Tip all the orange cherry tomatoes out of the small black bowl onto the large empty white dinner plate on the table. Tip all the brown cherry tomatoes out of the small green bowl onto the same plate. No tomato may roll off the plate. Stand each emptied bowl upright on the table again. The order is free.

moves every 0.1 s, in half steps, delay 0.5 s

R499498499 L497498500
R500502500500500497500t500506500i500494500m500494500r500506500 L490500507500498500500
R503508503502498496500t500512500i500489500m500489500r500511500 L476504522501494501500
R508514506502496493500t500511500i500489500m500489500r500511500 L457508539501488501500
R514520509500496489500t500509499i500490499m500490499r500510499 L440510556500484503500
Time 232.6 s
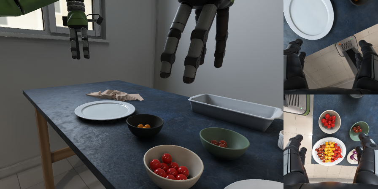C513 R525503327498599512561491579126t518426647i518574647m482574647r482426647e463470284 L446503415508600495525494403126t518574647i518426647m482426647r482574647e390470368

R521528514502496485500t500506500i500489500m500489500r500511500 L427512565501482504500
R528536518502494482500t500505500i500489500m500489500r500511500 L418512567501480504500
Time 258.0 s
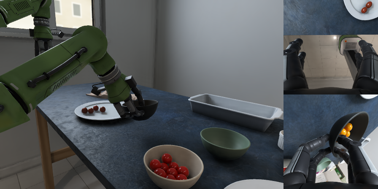C513 R497546386547580538511452587000t519493646i518507646m482511646r482496645e437520295 L393512451500600497564498423126t518574647i518426647m482426647r482574647e370475383

R464494547481488479500
R476496530485490484500i500468478r500526483
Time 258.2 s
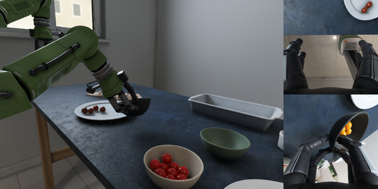C513 R492545394552579533503460592000t519493646i518507646m482511646r482496645e435516303 L393512451500600497564498423126t518574647i518426647m482426647r482574647e370475383

R487494515491492490500
R493496504
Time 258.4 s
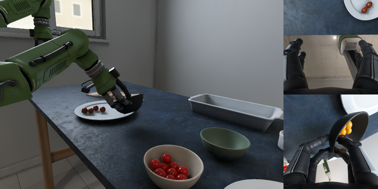C513 R487544402557577528495469595000t519493646i518507646m482511646r482496645e432512310 L393512451500600497564498423126t518574647i518426647m482426647r482574647e370475383

hold
hold
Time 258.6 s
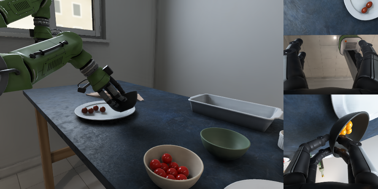C513 R482544409562575524488478597000t519493646i518507646m482511646r482497645e430507318 L393512451500600497564498423126t518574647i518426647m482426647r482574647e370475383

hold
R501498499497496494500
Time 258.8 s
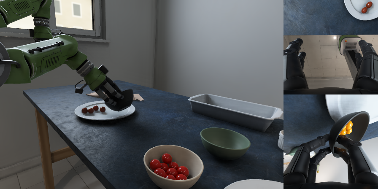C513 R479544413566572522483486598000t519493646i518507646m482511646r482496645e428503322 L393512451500600497564498423126t518574647i518426647m482426647r482574647e370475383

R501498501493492490500
R500500506491490487500
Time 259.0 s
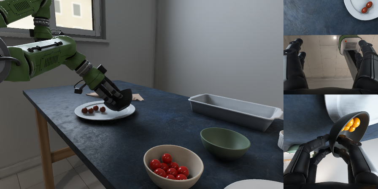C513 R478544414567571521481488598000t519493646i518507646m482511646r482496645e427502324 L393512451500600497564498423126t518574647i518426647m482426647r482574647e370475383

R501500507489488485500
R501500507489486483500
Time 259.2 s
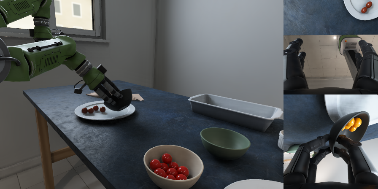C513 R479544414567571522481488597000t519493646i518507646m482511646r482496645e427502323 L393512451500600497564498423126t518574647i518426647m482426647r482574647e370475383

R500500506489486483500
R497498506491486484500
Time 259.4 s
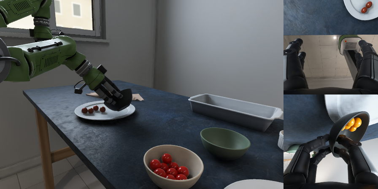C513 R479544414568570522480489597000t519493646i518507646m482511646r482496645e427502324 L393512451500600497564498423126t518574647i518426647m482426647r482574647e370475383

R498496504492488486500r500526484
R498496504493490487500
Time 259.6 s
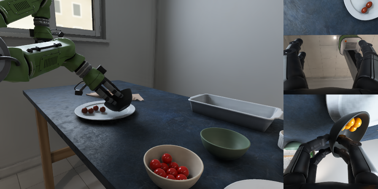C513 R479544415570568521476494597000t519493646i518507646m482511646r482496645e427502324 L393512451500600497564498423126t518574647i518426647m482426647r482574647e370475383

R498496504495490486500
R496498504494488484500
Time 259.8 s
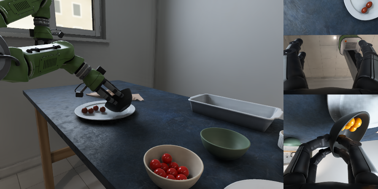C513 R479544417573565522471500596000t519493646i518507646m482511646r482496645e426502325 L393512451500600497564498423126t518574647i518426647m482426647r482574647e370475383

R494498503492488486500
R494496503493490487500
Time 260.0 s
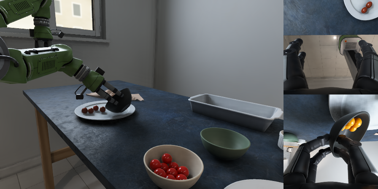C513 R479544417575562523467505594000t519493646i518507646m482511646r482497645e425502326 L393512451500600497564498423126t518574647i518426647m482426647r482574647e370475383

R497496503495490486500
R497496503496490484500
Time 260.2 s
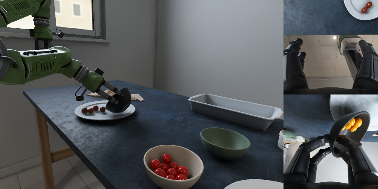C513 R479544419578558524463510592000t519493646i518507646m482511646r482497645e425502326 L393512451500600497564498423126t518574647i518426647m482426647r482574647e370475383

R494496503495490486500i500468477r501525484
R494496503495490486500
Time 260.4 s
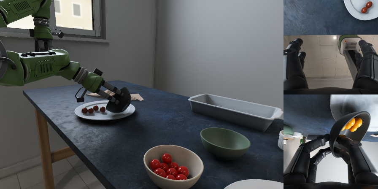C513 R479544419580554526460515590000t519493646i518507646m482511646r482497645e424502326 L393512451500600497564498423126t518574647i518426647m482426647r482574647e370475383

R493494501496488484500
R493494501496488484500
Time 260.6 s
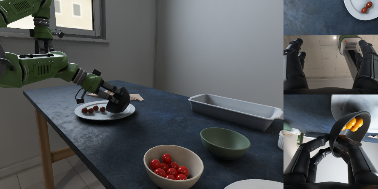C513 R479544420581551528457520588000t519493646i518507646m482511646r482497645e423503326 L393512451500600497564498423126t518574647i518426647m482426647r482574647e370475383

R493494501498490486500
R496494501498490486500
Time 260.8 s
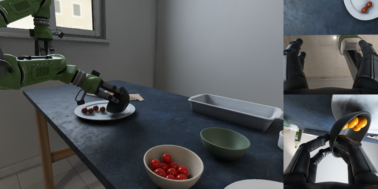C513 R479544421583547530455524586000t519493646i518507646m482511646r482497645e423503325 L393512451500600497564498423126t518574647i518426647m482426647r482574647e370475383

R496496498496490484500
R496494498496490484500t499522487m501471484r501525485
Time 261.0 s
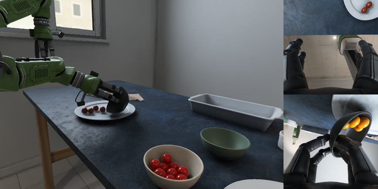C513 R478544422584544532454529584000t519493646i518506646m482511646r482497645e422504325 L393512451500600497564498423126t518574647i518426647m482426647r482574647e370475383

R497494500498488483500
R499492499498488483500
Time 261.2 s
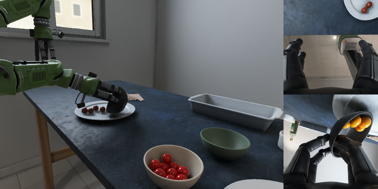C513 R477543423585539535452533581000t519493646i518506646m482511646r482497645e422505324 L393512451500600497564498423126t518574647i518426647m482426647r482574647e370475383

R500492497498488483500
R500490497499488482500
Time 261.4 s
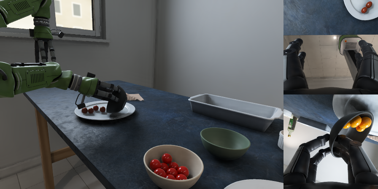C513 R477543423586536537450536579000t519493646i518506646m482511646r482497645e421506323 L393512451500600497564498423126t518574647i518426647m482426647r482574647e370475383

R500490494499486479500
R500486494499486479500
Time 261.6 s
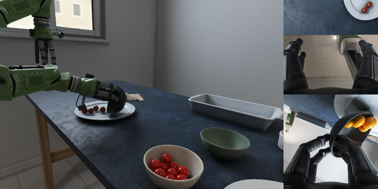C513 R476543424586531540450541576000t519493646i518506646m482511646r482496645e421508322 L393512451500600497564498423126t518574647i518426647m482426647r482574647e370475383

R500486494499486479500
R500486494501488480500
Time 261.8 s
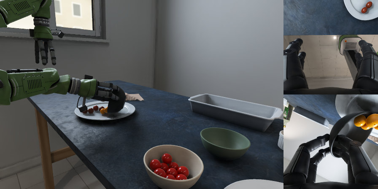C513 R476542424586526544449545573000t519493646i518506645m482511646r482496645e421510321 L393512451500600497564498423126t518574647i518426647m482426647r482574647e370475383

R497490494501490486500
R499494496500494492500
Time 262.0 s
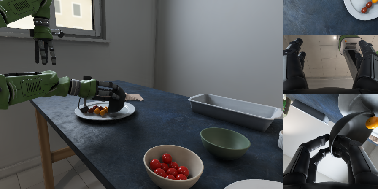C513 R476541424586521547449549571000t519493646i518506645m482511646r482496645e421512319 L393512451500600497564498423126t518574647i518426647m482426647r482574647e370475383

R499496496
hold
